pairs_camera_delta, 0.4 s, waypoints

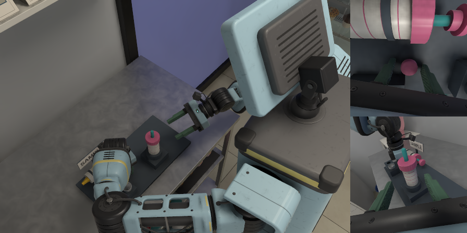R -2 45 1225, -86 51 6, -41 -74 54, 66. L -197 228 1261, 1 59 81, 79 -50 35, 54. Base. Camera 1182, -1 -59 -80

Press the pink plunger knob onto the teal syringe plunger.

R: position x=+0 y=+0 z=+0 rotation rx=+0.0 ry=+0.1 rz=+0.1 | L: position x=+1 y=+0 z=+0 grip=-47 | base forward=+0 left=+0 turn_left=+0.0
